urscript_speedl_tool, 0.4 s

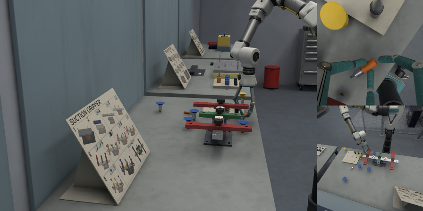R 431 552 1785, 0 100 0, 98 0 -19, 24, tips 0 -15 200, 23 13 200, -12 8 201. Base. Camera 603, 0 27 96, 100 0 0

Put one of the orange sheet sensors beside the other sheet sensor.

speedl(in_tool([0.001, -0.006, -0.057, 0.01, 0.00, -0.02]), a=5)
rq_move(242)
set_thumb([0.000, 0.000, 0.000])
set_index([0.000, 0.000, 0.000])
set_middle([0.000, 0.000, 0.000])
set_base([0.000, 0.000, 0.000])
